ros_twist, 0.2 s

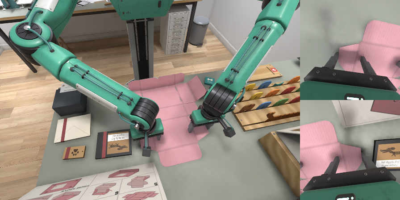R 667 -83 15, 0 4 -100, 3 -100 -4, 72. L 659 137 17, 0 -5 -100, 3 -100 5, 71. Base. Camera 881 -108 579, -59 10 -80, 19 98 -2

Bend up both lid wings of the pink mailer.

right_twist: {linear: {x: 0.000, y: 0.000, z: 0.000}, angular: {x: 0.00, y: 0.00, z: 0.00}}
right_gripper: {position: 0.070}
left_twist: {linear: {x: 0.000, y: -0.011, z: 0.023}, angular: {x: 0.00, y: 0.00, z: 0.00}}
left_gripper: {position: 0.070}
cmd_vel: {linear: {x: 0.000, y: 0.000}, angular: {z: 0.00}}
